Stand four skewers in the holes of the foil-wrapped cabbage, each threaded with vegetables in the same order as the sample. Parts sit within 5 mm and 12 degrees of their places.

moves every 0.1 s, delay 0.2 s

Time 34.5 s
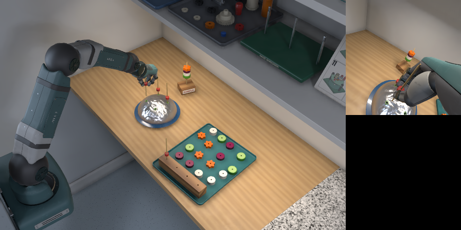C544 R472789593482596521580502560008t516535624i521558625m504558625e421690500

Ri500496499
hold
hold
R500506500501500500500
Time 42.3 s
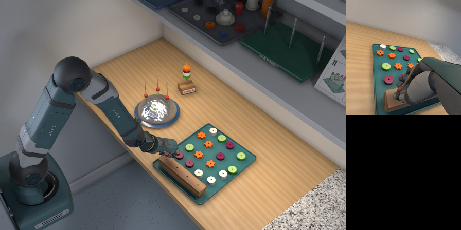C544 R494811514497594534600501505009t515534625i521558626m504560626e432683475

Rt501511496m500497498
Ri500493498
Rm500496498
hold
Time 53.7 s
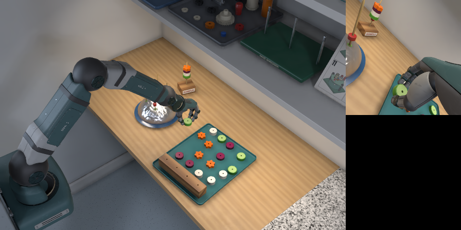C544 R512802558502600501577498563026t515524624i521565625m504566626e438695492

R478463536500493500500
R477463536500493500500
R476466538500493500500
R475469540500493500500
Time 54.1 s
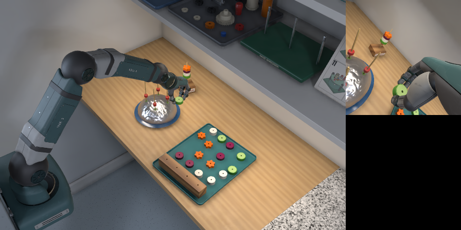C544 R503786572502600501570498571026t515524624i521565625m504566626e431691494

R474475542500492500500
R472480544500492500500
R472486545500492500500
R473491543500493500500
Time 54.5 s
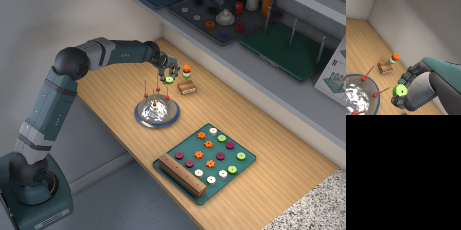C544 R493775590501600501561498579026t515524624i521565625m504566626e426692499

R479497533500495500500
R486499522501497500500
R493500511501498500500
R497501504
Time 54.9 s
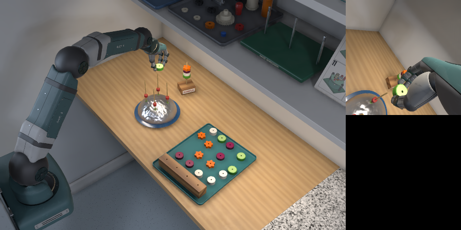C544 R485773604501600501555498584026t515524624i521565625m504566626e425696506

hold
hold
hold
R499510499
R499520499
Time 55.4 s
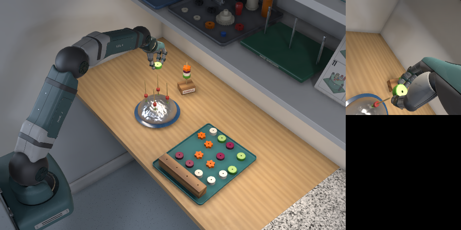C544 R484773605501600502554498584026t515524624i521565625m504566626e425697506

R499521499
R500515500
R500512499
R500513499
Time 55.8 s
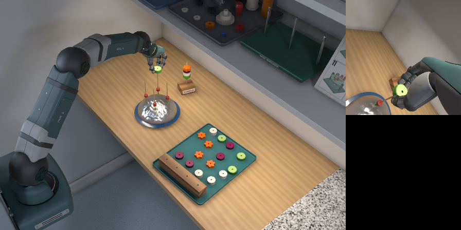C544 R484780605501600502554498584026t515524624i521565625m504566626e425699507

R500518499
R500524499
R500531498
R500534498
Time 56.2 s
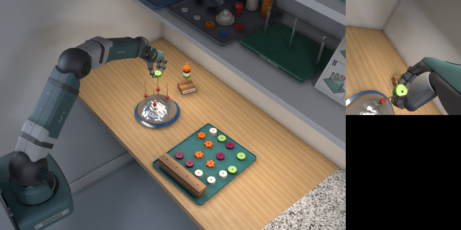C544 R484787604501600502554498584026t515524624i521565625m504566626e427701509

R500530498
R500522498
R500514499
R500508499500500500500t500504500
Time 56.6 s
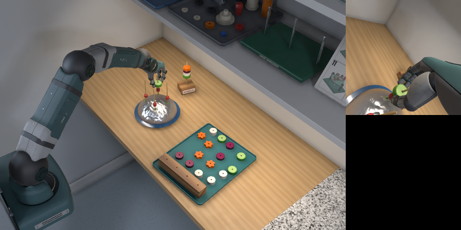C544 R483799604501600502554498584026t515524624i521565625m504566626e428705512

R500504500t500501500i500499500m500499500
Rt500499500i500501500m500501500
Rt500497500i500504500m500504500
Rt500495500i500506500m500505500
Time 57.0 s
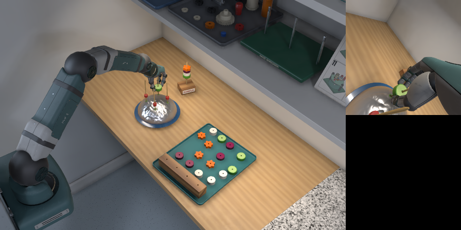C544 R483803603501600502554498584027t515523625i521565625m504567626e429706512

Rt500495500i500507500m500507500
Rt500499500i500505500m500504500
Ri500503500
R500497500
